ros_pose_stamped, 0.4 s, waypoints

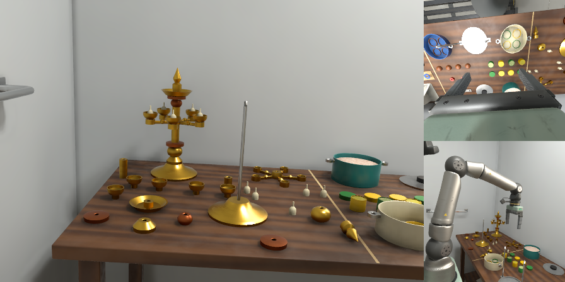R 465 5 332, 0 0 -100, 0 100 0, 110. Base. Camera -398 545 376, 97 1 -23, 2 -100 5
pose: {position: {x: 0.4655, y: 0.0049, z: 0.3319}, orientation: {x: 0.000, y: -1.000, z: 0.000, w: 0.000}}
gripper: {position: 0.1100}
base: {forward: 0.0000, left: 0.0000, turn_left: 0.000}

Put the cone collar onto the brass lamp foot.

base: {forward: 0.0000, left: 0.0027, turn_left: 0.015}
